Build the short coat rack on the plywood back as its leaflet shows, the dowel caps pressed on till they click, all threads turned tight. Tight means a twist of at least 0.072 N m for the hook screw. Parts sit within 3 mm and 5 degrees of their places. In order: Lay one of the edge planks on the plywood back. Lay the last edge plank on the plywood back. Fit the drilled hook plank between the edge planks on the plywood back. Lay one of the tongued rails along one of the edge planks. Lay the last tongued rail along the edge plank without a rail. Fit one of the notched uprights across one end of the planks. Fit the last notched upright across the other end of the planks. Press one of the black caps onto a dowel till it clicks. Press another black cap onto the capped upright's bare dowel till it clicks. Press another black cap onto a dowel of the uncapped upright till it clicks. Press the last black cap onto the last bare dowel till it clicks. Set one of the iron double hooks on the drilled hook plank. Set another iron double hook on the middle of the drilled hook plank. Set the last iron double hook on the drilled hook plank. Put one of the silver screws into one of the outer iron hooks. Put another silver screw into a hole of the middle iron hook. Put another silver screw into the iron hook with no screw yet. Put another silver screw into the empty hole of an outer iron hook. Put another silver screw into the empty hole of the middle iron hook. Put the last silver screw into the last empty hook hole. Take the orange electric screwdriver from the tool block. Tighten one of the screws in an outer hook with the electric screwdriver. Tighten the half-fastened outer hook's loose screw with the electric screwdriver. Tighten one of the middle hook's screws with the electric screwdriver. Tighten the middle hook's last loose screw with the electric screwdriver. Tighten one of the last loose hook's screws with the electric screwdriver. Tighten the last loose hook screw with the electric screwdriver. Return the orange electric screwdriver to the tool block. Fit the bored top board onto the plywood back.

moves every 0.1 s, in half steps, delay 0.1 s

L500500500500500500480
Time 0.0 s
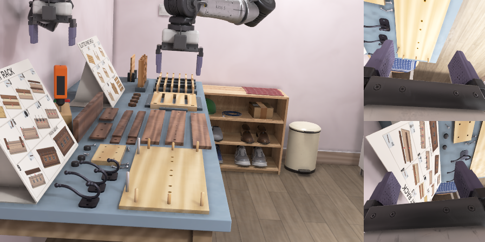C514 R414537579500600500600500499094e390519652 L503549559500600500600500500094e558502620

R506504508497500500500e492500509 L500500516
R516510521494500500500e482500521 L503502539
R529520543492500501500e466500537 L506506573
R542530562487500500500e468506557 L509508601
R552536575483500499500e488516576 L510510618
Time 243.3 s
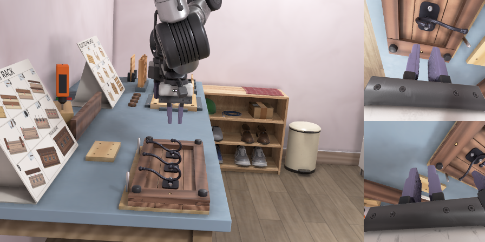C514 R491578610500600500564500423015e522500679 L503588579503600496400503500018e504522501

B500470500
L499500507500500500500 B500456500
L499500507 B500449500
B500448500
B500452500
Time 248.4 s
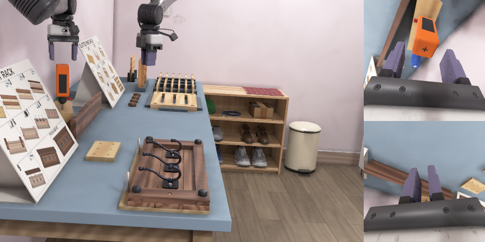C514 R475562681500600500564500423015e502475747 L406556640500600499408499461061e408507559

hold
hold
hold
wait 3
L500510500500508500500
L500520500500516500500
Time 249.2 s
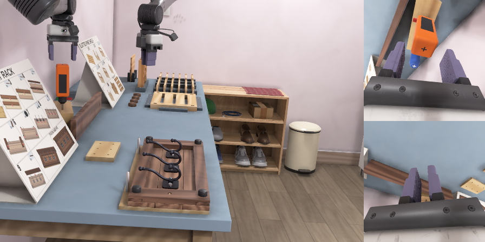C514 R475562681500600500564500423015e502475747 L406556640499600499408499461061e408507559

L499528502500516500500
L499534502500512500500
L502550501
L501560498500502500500
L501552498
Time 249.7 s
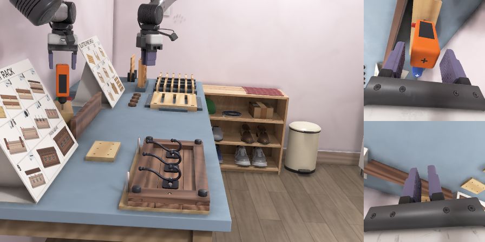C514 R475562681500600500564500423015e502475747 L406565640499600499404499471061e409508560

L500536500
L499518502
hold
hold
hold
L500500500500500500460
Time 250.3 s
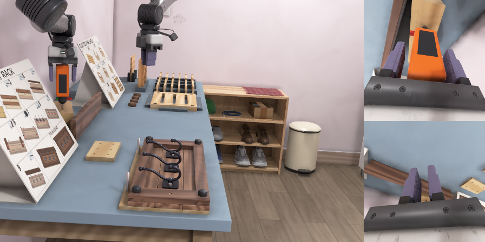C514 R475562681500600500564500423015e502475747 L406574640499600499404499472061e412510561

L500500500500500500460
L500500500500500500460
hold
L500500500500500500460
L500500500500500500460
L500500500500500500460
L500500500500500500490
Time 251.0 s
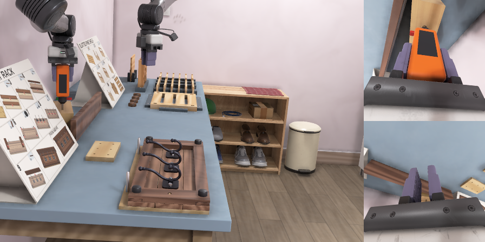C514 R475562681500600500564500423015e502475747 L406574640499600499404499472042e412510561

L500486500500500500490e491492498
L500462500500500500490e484486494
L502436501e478484492
L502420501
L511414491
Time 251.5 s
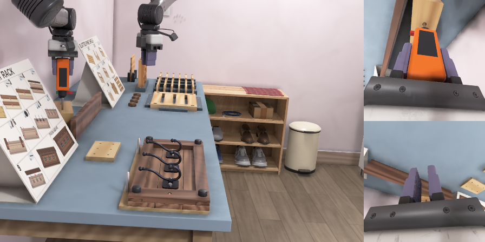C514 R475562681500600500564500423015e502475747 L406566640499600499404499472042e409508560

L528418473
L552444447
L573482426
L587508411
L591514407
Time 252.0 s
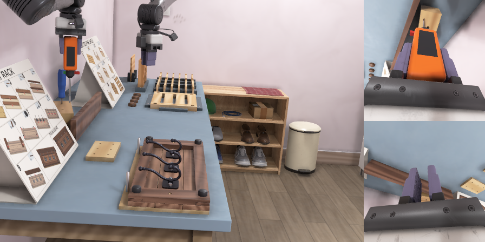C514 R475562681500600500564500423015e502475747 L416550629499600499404499472042e408507549

L590512408
L590512408501500498500e540512418
L592512410e543508418
L590512408e550506422
L590512408e553502422
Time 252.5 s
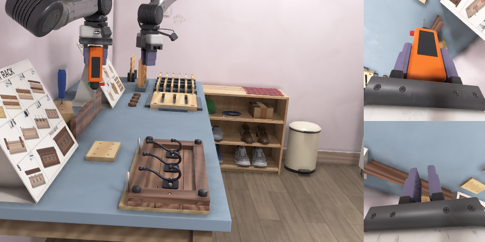C514 R475562681500600500564500423015e502475747 L441554604499600500404499472042e419512526

L590512408e556496421
L592512413
L594512417500500497500
L602512434
L616512464e571520487
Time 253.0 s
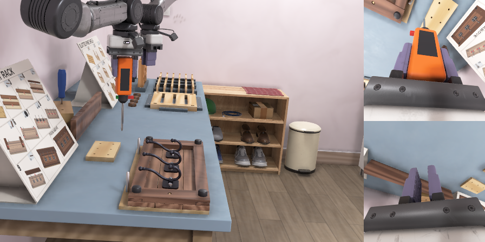C514 R475562681500600500564500423015e502475747 L467557580500600500404500472042e436511504

L623516491e572534516
L620522504e588534519
L601524504e593524510
L571524502
L536518501
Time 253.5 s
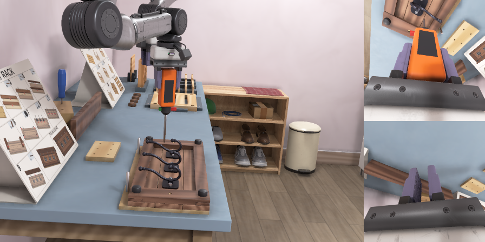C514 R475562681500600500564500423015e502475747 L498563576500600500404500472042e458518504

L513508503
hold
hold
hold
hold
L497502497
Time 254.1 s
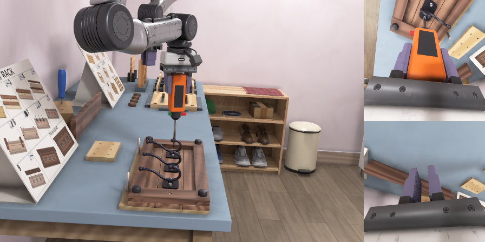C514 R475562681500600500564500423015e502475747 L503566576500600500404500472042e462519505

L496508499
L496510499
L499508502
L500506500
L500506500
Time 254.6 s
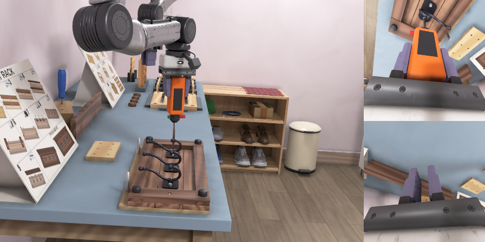C514 R475562681500600500564500423015e502475747 L502568576501600500404501472042e461518505

hold
L498508499
hold
hold
hold
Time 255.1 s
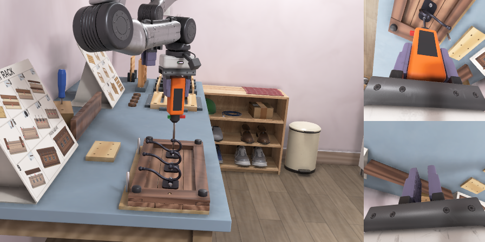C514 R475562681500600500564500423015e502475747 L502568576501600500404501471042e462518505

hold
R500500500
L500508500
hold
L498508499
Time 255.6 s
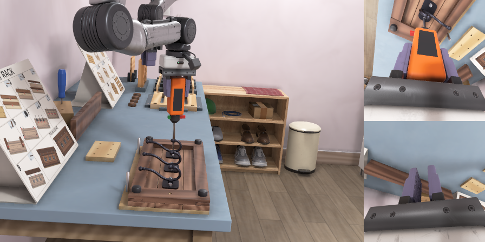C514 R475562681500600500564500423015e502475747 L502568576500600500404500471042e462518505

L498508499
hold
hold
hold
L498508499
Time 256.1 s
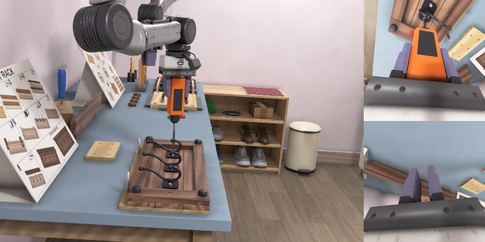C514 R475562681500600500564500423015e502475746 L502568576500600500404500471042e462518505

hold
hold
L498508499
hold
hold
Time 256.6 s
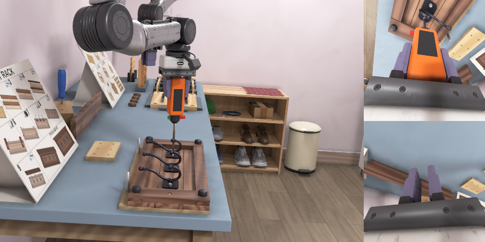C514 R475562681500600500564500423015e502475747 L502568576501600500404501471042e462518505

L500510500
hold
hold
hold
hold
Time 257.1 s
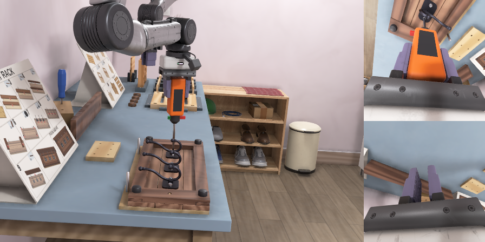C514 R475562681500600500564500423015e502475747 L502568576500600500404500471042e462519505

hold
L498510499
hold
hold
hold
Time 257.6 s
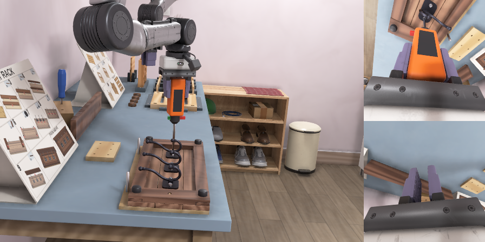C514 R475562681500600500564500423015e502475747 L502569576500600500404500471042e462519505

hold
hold
hold
hold
hold
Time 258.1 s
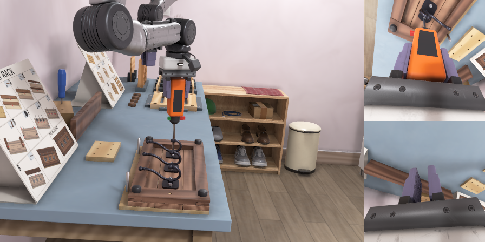C514 R475562681500600500564500423015e502475747 L502569576500600500404500471042e462518505

hold
hold
hold
hold
hold
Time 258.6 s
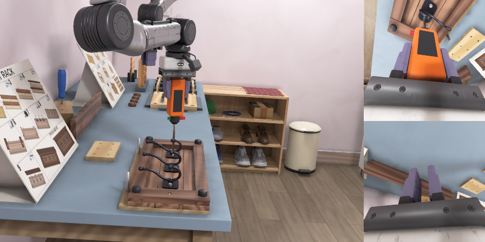C514 R475562681500600500564500423015e502475747 L502569576501600500405500470042e462519505

hold
hold
hold
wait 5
L498502499499500502500
L500496500499494502500
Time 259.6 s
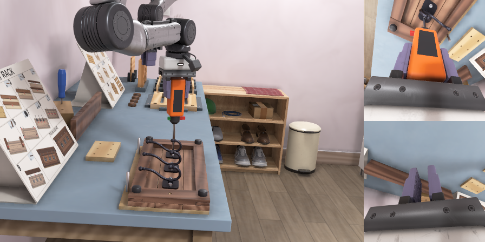C514 R475562681500600500564500423015e502475747 L502569576500600500405500470042e462518505

L500490500
L501480498
L510474501
L524474499500502500500
L539482497502506501500e530500499
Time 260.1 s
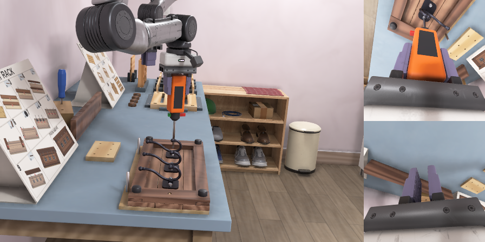C514 R475562681500600500564500423015e502475747 L503566576500600499405500468042e464518505

L546492489502506501500e544494488
L536498470500504500500e544478464
L512500455e529466446
L482500459e500468450
L462500473
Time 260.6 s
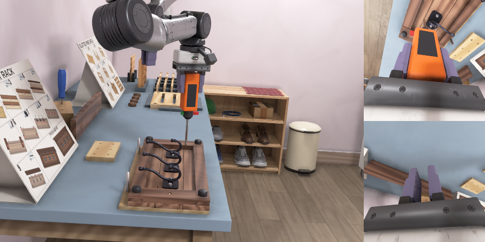C514 R475562681500600500564500423015e502475746 L511564570499600500404499471042e473514498

L458506488
L464512496
L479508500
hold
hold
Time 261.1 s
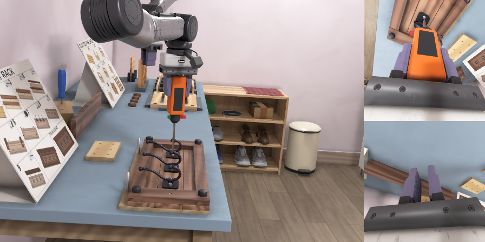C514 R475562681500600500564500423015e502475746 L502566567499600500404499471042e468511493

L504504498
L504510498
L504510498
L503508500
L500506500
